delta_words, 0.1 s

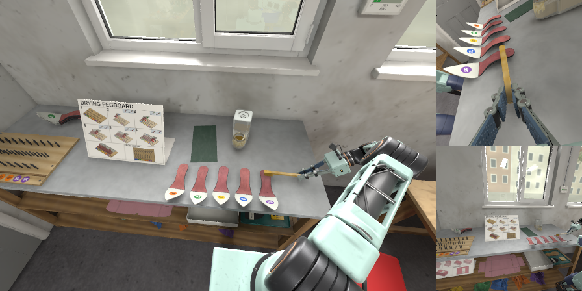R 390 720 447, -81 58 -4, 10 21 97, 13. Base. Head 6 49. Camera 757, 0 75 66, 100 0 0

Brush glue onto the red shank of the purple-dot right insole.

R left 19 away 3 ccw 1 close 4 B500500500 E499500
